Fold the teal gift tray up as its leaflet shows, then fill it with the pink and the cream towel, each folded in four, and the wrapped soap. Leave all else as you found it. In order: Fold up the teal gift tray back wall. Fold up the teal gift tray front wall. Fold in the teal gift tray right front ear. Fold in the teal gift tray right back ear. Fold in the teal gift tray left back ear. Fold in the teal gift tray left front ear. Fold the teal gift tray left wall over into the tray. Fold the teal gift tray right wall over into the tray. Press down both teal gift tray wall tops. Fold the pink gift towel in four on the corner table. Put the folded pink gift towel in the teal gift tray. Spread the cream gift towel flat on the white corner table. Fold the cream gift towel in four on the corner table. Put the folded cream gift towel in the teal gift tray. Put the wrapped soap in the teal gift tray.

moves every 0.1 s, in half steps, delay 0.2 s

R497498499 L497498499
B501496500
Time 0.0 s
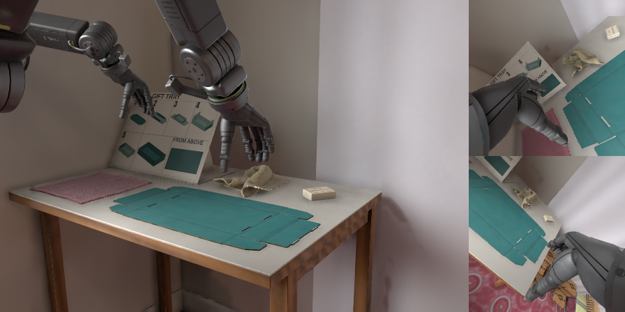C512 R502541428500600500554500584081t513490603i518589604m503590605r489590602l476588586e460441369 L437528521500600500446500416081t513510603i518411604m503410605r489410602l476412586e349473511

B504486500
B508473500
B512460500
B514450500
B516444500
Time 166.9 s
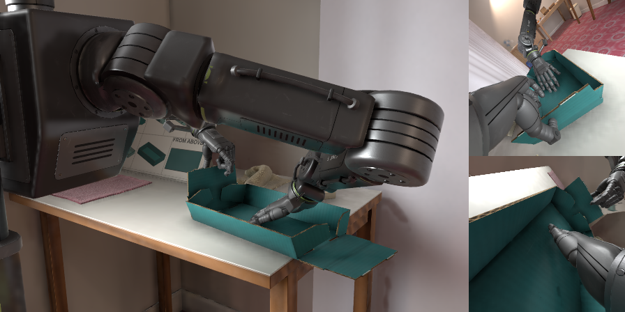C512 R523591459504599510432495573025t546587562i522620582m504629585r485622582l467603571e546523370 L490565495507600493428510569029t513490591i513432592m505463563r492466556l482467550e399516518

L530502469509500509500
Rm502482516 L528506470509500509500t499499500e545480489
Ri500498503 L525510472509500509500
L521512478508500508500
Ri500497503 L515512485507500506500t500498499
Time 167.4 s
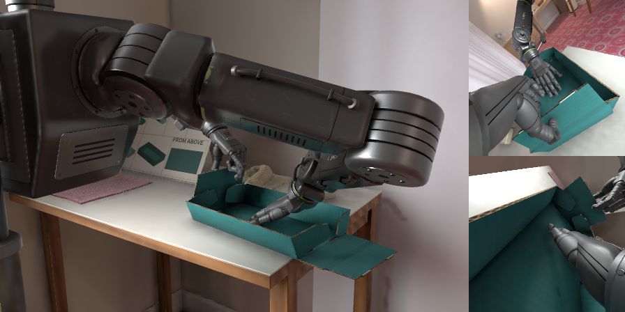C512 R523591459504599510432495573025t546587562i522620581m504629585r485622582l467603571e546523370 L496565490500600499428501569029t513490591i513432592m505463563r492466556l482467550e408513516

L510508489
Rm502481516
hold
Ri499497504m502481517
Ri499497504
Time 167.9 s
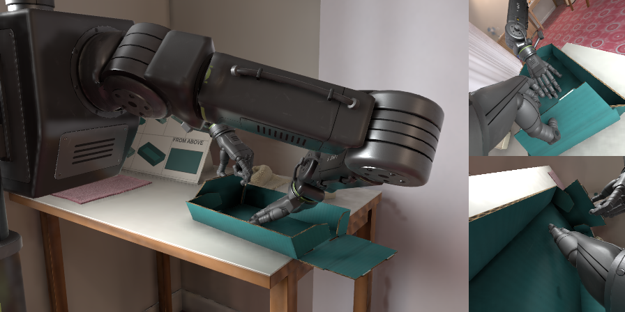C512 R523591459504599510432495573025t546587562i523620581m504630585r485622582l467603571e546523370 L499567487497600504428495569029t513490591i513432592m505463563r492466556l482467550e413511514

Ri499497503 Lt500498499
Ri500498503
Rm502482516 L498500501
L495498502497500499500
Ri499495505 L491494509497500497500
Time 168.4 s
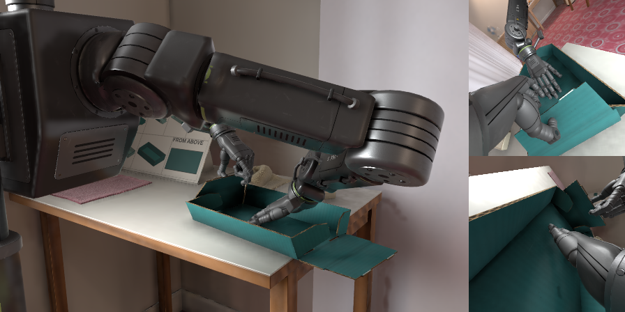C512 R523591459504599510432495573025t546587562i522620582m504629585r485622582l467603571e546522370 L499567486497600504428495569029t513489591i513432592m505463563r492466556l482467550e413511514

Ri499498502 L483490516493500494500
Ri499495504 L474486525491500491500
Ri500498502m502482515 L465488535487500486500
Ri500498502 L456492544486500484500
Rm502481516 L451498548484500483500
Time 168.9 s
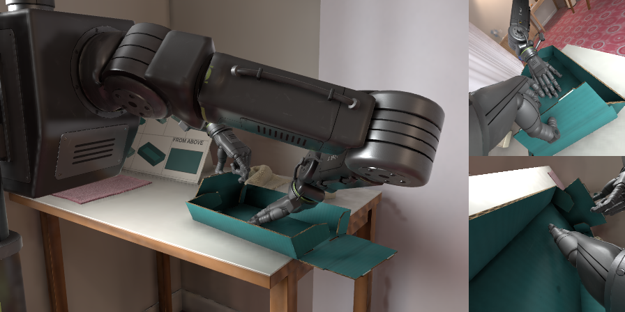C512 R523591459504599510432495573025t546587562i522620582m504630585r485622582l467603571e546523370 L497566488498600502428498569028t513488590i513432592m505463563r492466556l482467550e409512516

Rm502480516 L448506551483500481500
L451510548480500480500t500501500
L455516546480500480500e436538500
Rm502479517 L458520543480500480500
L458526543480500480500t500501500
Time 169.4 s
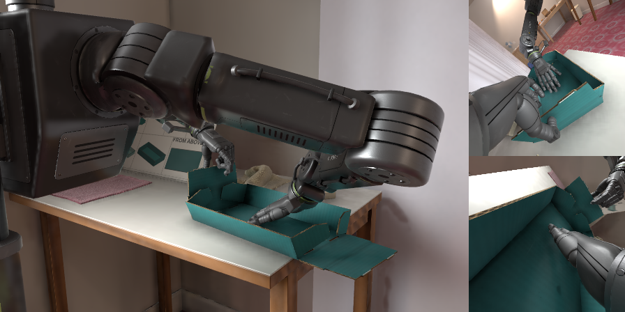C512 R523591459504599510432495574025t546587562i522620581m504629585r485622582l467603571e546523370 L488565497511599490428515568027t513488590i513432592m505463563r492466556l482467550e395519518

L458530543480500480500
L454526544483500481500
Rm501478518 L454512544486502484500
L453498547488502488500
Ri500499502 L451488548491504491500
